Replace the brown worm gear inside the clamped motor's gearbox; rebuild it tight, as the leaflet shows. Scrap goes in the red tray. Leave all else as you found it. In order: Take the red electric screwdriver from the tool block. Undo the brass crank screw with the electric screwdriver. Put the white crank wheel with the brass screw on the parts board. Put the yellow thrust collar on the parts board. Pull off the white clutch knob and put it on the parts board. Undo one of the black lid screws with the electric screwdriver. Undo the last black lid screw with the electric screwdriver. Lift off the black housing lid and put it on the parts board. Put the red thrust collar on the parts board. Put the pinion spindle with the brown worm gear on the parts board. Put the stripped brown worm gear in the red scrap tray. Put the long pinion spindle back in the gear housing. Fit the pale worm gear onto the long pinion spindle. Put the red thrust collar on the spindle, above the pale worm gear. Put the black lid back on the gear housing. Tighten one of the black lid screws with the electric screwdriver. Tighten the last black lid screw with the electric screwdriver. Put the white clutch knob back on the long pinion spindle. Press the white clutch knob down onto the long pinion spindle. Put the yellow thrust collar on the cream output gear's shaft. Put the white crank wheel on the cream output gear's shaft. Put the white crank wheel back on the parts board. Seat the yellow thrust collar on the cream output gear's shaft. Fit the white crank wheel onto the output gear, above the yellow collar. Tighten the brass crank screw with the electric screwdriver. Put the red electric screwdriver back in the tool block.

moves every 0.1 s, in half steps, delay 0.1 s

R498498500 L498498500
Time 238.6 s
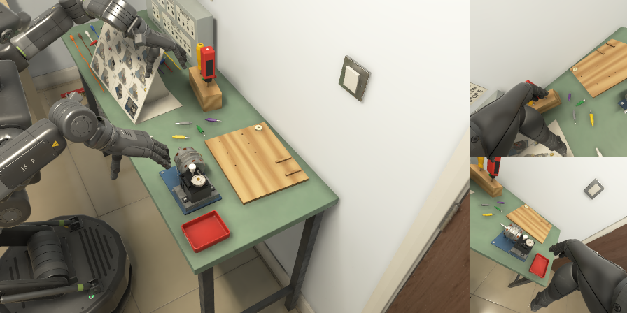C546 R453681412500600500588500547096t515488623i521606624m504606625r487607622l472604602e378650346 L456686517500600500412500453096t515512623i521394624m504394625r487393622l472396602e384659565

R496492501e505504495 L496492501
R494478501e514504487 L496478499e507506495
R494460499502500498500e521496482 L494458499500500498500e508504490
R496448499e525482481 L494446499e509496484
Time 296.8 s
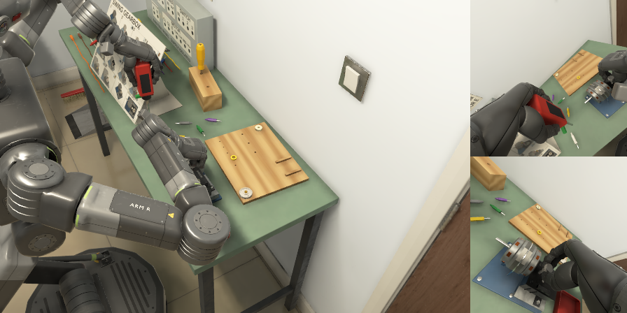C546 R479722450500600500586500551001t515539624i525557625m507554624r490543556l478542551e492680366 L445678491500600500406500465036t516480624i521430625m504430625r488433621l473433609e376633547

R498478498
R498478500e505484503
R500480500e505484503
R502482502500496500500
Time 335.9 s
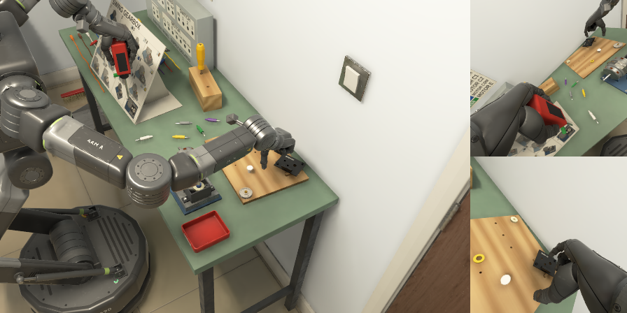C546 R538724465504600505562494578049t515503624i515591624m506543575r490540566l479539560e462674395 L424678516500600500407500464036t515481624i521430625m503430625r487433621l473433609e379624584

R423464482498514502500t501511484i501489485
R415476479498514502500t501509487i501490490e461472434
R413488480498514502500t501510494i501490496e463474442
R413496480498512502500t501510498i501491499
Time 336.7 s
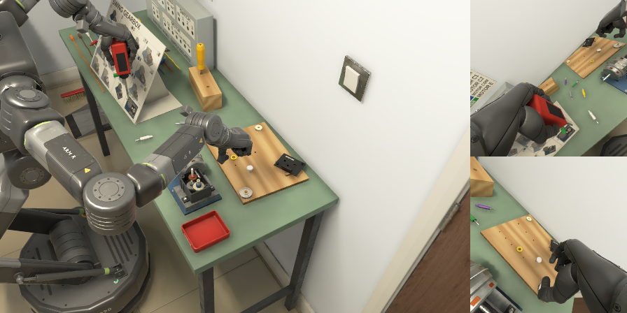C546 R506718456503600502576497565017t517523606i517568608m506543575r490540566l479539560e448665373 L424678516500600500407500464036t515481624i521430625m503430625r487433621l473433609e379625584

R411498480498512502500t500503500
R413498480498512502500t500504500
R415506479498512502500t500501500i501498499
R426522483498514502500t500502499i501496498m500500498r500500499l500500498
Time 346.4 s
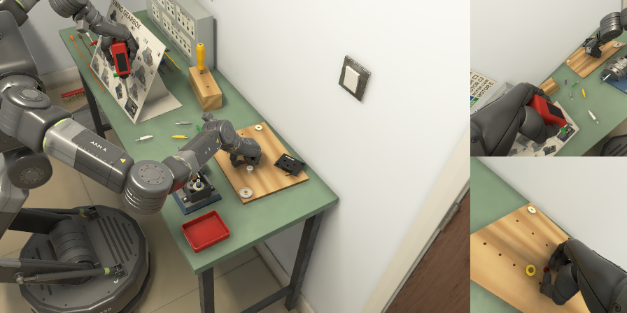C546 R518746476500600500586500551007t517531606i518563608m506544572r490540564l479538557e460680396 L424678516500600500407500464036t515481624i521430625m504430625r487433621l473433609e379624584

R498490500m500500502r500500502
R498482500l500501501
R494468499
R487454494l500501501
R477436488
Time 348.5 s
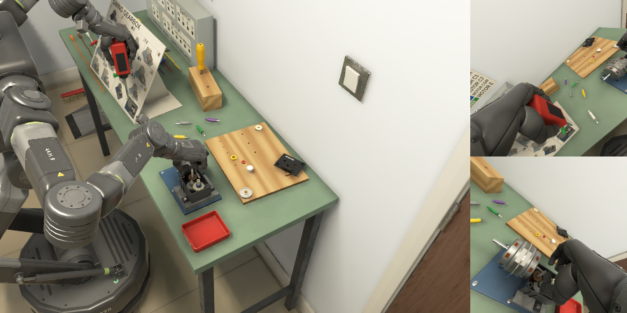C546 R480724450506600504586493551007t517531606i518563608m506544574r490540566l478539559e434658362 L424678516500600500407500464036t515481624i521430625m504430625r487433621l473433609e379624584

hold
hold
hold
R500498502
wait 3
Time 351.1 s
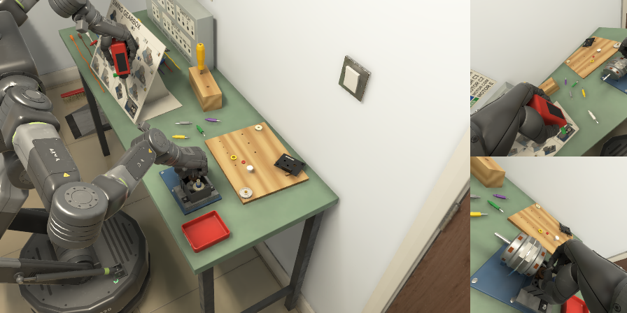C546 R480730450506600504586493551000t517536606i519554608m506544574r490540566l478539559e436660363 L424678516500600500407500464036t515481624i521430625m504430625r487433621l473433609e379624584

Rt501504497i501495497m500500497r500500497l501500498
Rt501507496i501493496
Ri501495497m500500497r500500497l501501497
Rt500507497i501494497m500500497r500500497
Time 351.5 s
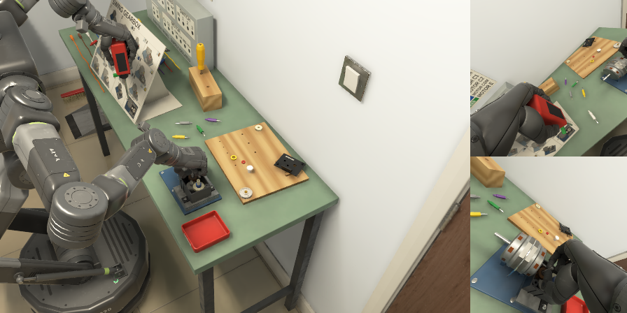C546 R480730450506600504586493551000t518536605i519553607m506544571r490540564l479539557e436660363 L424678516500600500407500464036t515481624i521430625m504430625r487433621l473433609e379624584

Rm500500497l501500498
Rt501507497m500500497r500500497l500500498
Ri501493497m500500497l500500498
hold
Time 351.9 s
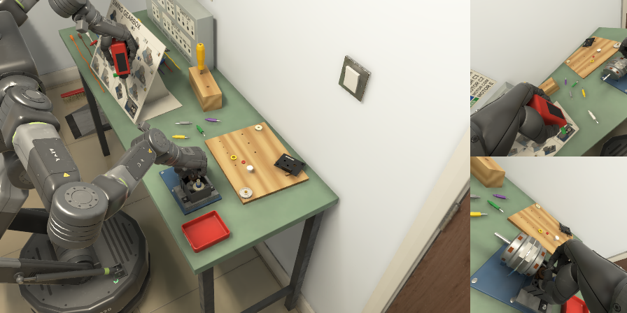C546 R480730450506600504586493551000t517537606i519553608m507544568r490540561l479540555e436660363 L424678516500600500407500464036t515481624i521430625m504430625r487433621l473433609e379624584

Rt501508496m500500497r500501497l500501498
R498494502
R498488502
R498480500m500501498r500501498l500501498
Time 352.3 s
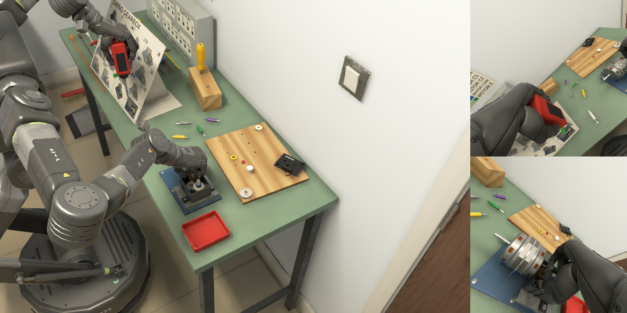C546 R480730450506600504586493551000t518537606i519553608m507544565r490541558l479541553e436660363 L424678516500600500407500464036t515481624i521430625m504430625r487433621l473433609e379624584

R498478500
R498476500
R498476502r499502499
R500476502
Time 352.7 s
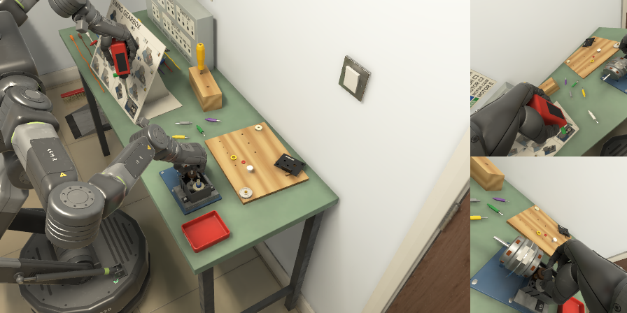C546 R480726450506600504586493551000t518537606i519553608m507545563r490542556l478542551e435659362 L424678516500600500407500464036t515481624i521430625m504430625r487433621l473433609e379624584

R500478502
R498478500
R498476500
R498476502
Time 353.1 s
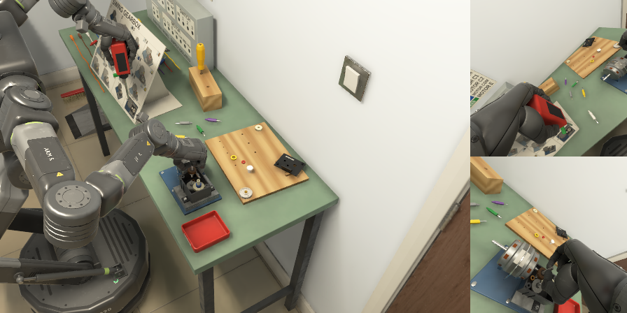C546 R480722450506600504586493551000t518537606i519553608m507545563r490543556l478542551e434658362 L424678516500600500407500464036t515481624i521430625m504430625r487433621l473433609e379624584

R498476502
R501478504
R507484507
R517490517
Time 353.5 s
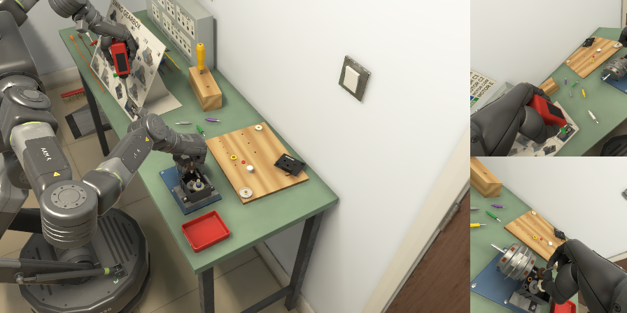C546 R480717450506600504586493551000t518537606i519553608m507545563r490543556l478542551e433657361 L424678516500600500407500464036t515481624i521430625m504430625r487433621l473433609e379624584

R534494530
R551496543
R568498556e563534553
R577498565
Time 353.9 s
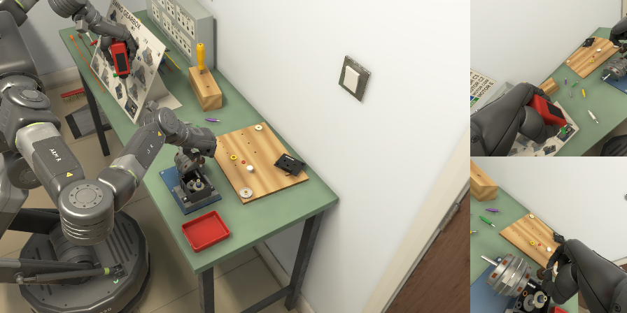C546 R488717456506600504586493551000t518537606i519553608m507545563r490543556l478542551e439661365 L424678516500600501407500464036t515481624i521430625m504430625r487433621l473433609e379624584

R584496570
R587498573
R587498573
R587500573500500498500
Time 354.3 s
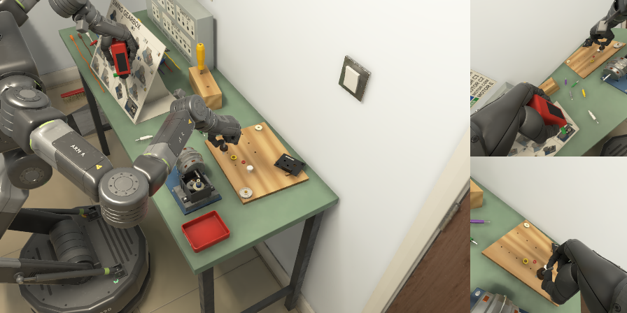C546 R505717470505600504586494551000t518537606i519553608m507545563r490543556l478542551e453668379 L424678516500600501407500464036t515481624i521430625m504430625r487433621l473433609e379624584

R587508571
R582522566e540520584
R565540553e527520570
R548554538e516524554
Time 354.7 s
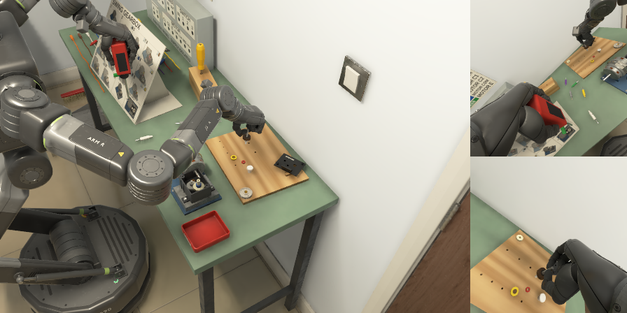C546 R522720484505600503586494551000t518537606i519553608m507545563r490543556l478542551e462673397 L424678516500600500407500464036t515481624i521430625m504430625r487433621l473433609e379624584

R529556525e510526541
R517546513
R507530507
R502516502
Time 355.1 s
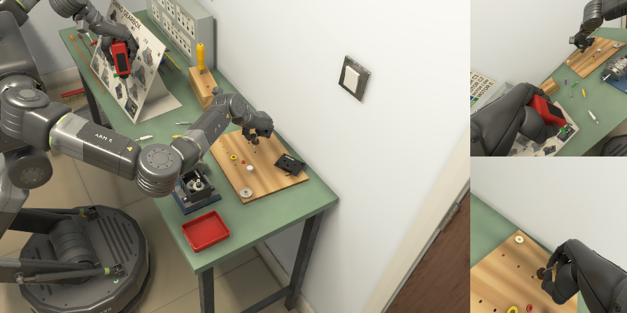C546 R528730489506600503586494551000t518537606i519553608m507545563r490543556l478542551e465677406 L424678516500600500407500464036t515481624i521430625m504430625r487433621l473433609e379624584

hold
hold
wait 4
R496496501
hold
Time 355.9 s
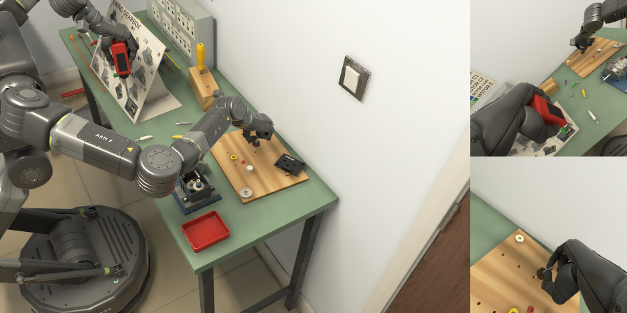C546 R528732489506600503586493551000t518537606i519553608m507545563r490543556l478542551e465678406 L424678516500600500407500464036t515481624i521430625m504430625r487433621l473433609e379624584

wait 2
R496502501500500498500
R496506501499500496500
R496510501501500494500
R496508501501500494500
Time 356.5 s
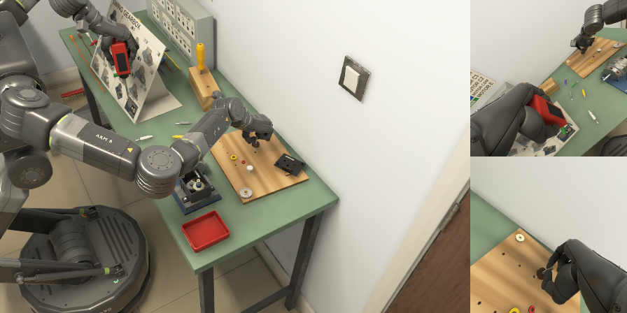C546 R528733489508600503586492551000t518537606i519553608m507545563r490543556l478542551e465679406 L424678516500600500407500464036t515481624i521430625m504430625r487433621l473433609e379624584

R496506501
R498504500
hold
R498500500
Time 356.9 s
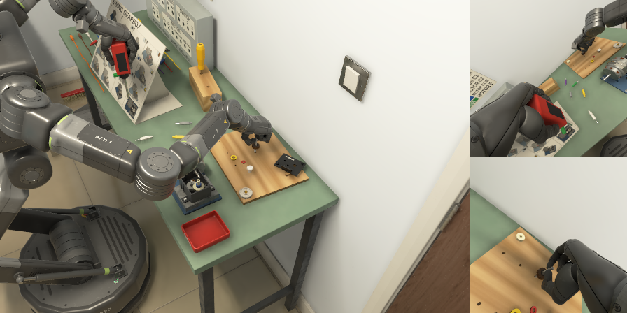C546 R528734489510599504585490551000t517537606i519553608m507545563r490543556l478542551e464680406 L424678516500600500407500464036t515481624i521430625m504430625r487433621l473433609e379624584

R496500503
R496502501
R498502500
R498502500
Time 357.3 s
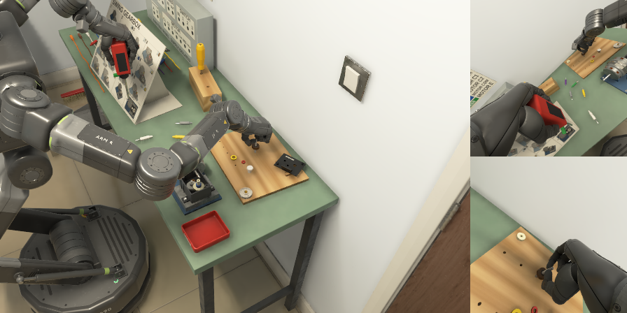C546 R528735489510599504585490551000t518537606i519553608m507545563r490543556l478542551e464680406 L424678516500600500407500464036t515481624i521430625m504430625r487433621l473433609e379624584

R498504500
R498504500
hold
hold
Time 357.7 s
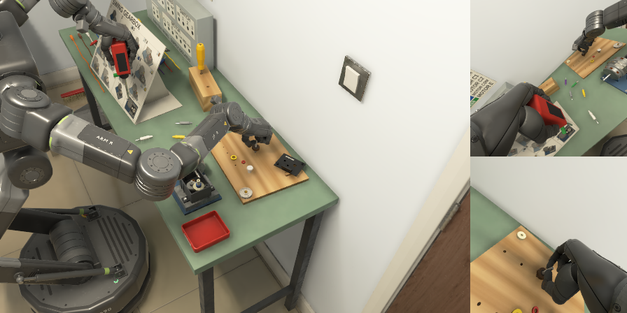C546 R528736489510599504585490551000t518537606i519553608m507545563r490543556l478542551e464681406 L424678516500600500407500464036t515481624i521430625m504430625r487433621l473433609e379624584

R496498501
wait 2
Rt501504498i501495497
Rt500501500i500499500
Rt500499500i500501500
Rt500498500i500502500
Rt500498500i500502500
Rt500497500i499503500
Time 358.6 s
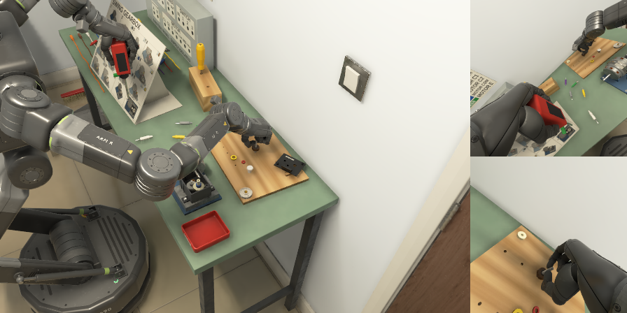C546 R528737489510599504585490551000t517535606i519555608m507545563r490543556l478542551e464681406 L424678516500600500407500464036t515481624i521430625m504430625r487433621l473433609e379624584

Rt500493500i499509500m500499503r500498502l500499502
Rt499489501i498514499m500499507r500499504l500499503
Rt499490500i498514499m500498507r500498507l501498506
Rm500500506l500499504
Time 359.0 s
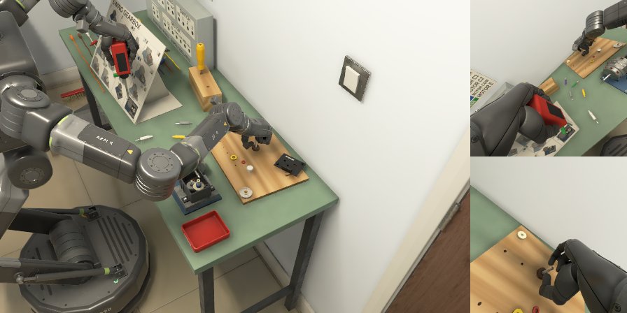C546 R528737489510599504585490551013t517526606i517565608m507544568r490542558l478541553e464681406 L424678516500600500407500464036t515481624i521430625m504430625r487433621l473433609e379624584

Rm500500505r500499503
Ri500501500r500500502l500500502
Rr500500502
hold
Rr500500502l501500501
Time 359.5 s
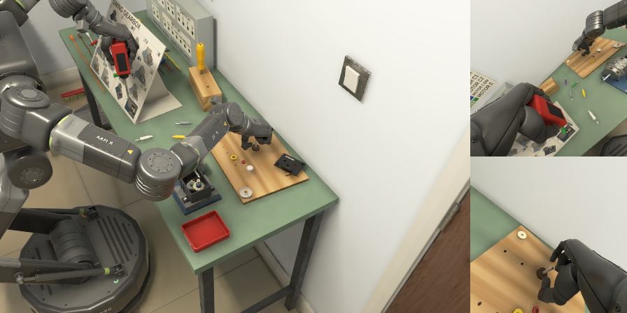C546 R528737489510599504585490551020t516523606i517572608m507543574r490541564l478540558e464681406 L424678516500600500407500464036t515481624i521430625m504430625r487433621l473433609e379624584

Rl501500501
hold
Rr500499501l500499501
R498500500500500502500
R498504498499500504500
R500508498496500509500
R500512498494500511500
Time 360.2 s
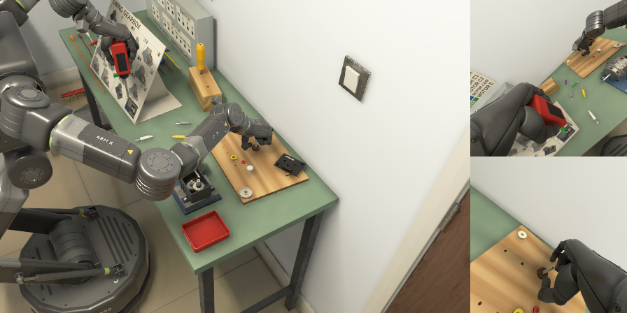C546 R528737489508600504586491551020t516523606i517572608m507543574r490540566l478539559e464681406 L424678516500600500407500464036t515481624i521430625m504430625r487433621l473433609e379624584

R498516500496500511500
R498520500498500509500
R498518498
R498514498
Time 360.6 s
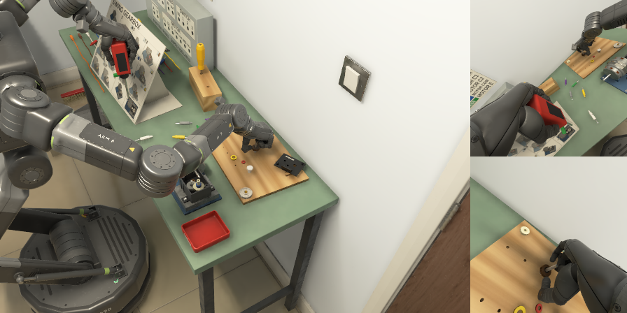C546 R528741488501600501586499551020t516523606i517572608m507543574r490540566l478539559e465681409 L424678516500600500407500464036t515481624i521430625m504430625r487433621l473433609e379624584

hold
hold
hold
Rt501504500i501496500
Ri501495500
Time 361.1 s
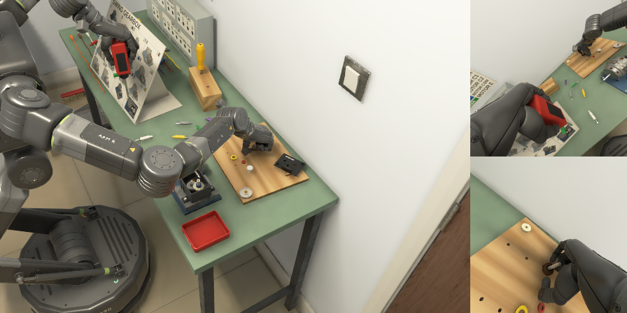C546 R528743488500600500586500551020t516523606i517572608m507543574r490540566l478539559e465682410 L424678516500600500407500464036t515481624i521430625m504430625r487433621l473433609e379624584

hold
Rt500502500i500495500
Rt500502500i500495500
Ri500495500
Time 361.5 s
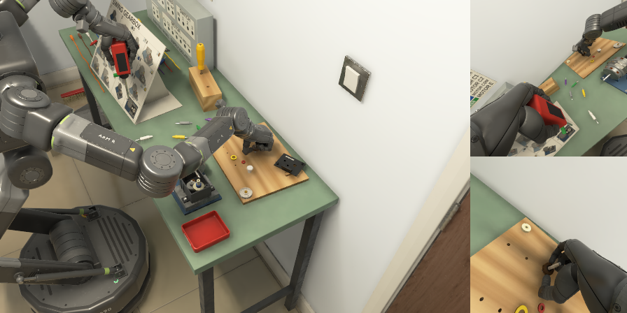C546 R528743488500600500586500551014t517526606i518566608m507543574r490540566l478539559e465682410 L424678516500600500407500464036t515481624i521430625m504430625r487433621l473433609e379624584

Rt500503500i500495500
R498498500t500500499i500499499
R498498500498500500500t500503499i500497498m500500497r500500497l501501498
Ri501497498l501501497
